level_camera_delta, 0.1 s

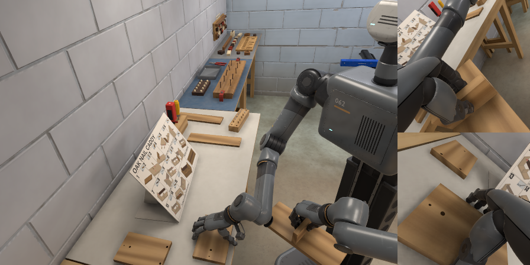R -18 886 581, -5 100 -2, -96 -4 27, 96, tips 16 -30 114, 31 121 114, 6 122 115, -20 122 112. L 290 780 551, -5 100 6, 59 8 -81, 9, tips 17 -33 123, 25 -59 125, 6 -57 124, -13 -56 121. Base. Camera 892, -5 57 82, 100 8 0

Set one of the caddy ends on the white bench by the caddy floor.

R501501500501500501500t501506503i499495504m500495504r501493504 L500498500500500500491t509452470i497530484m500517490r500506498 B500500500
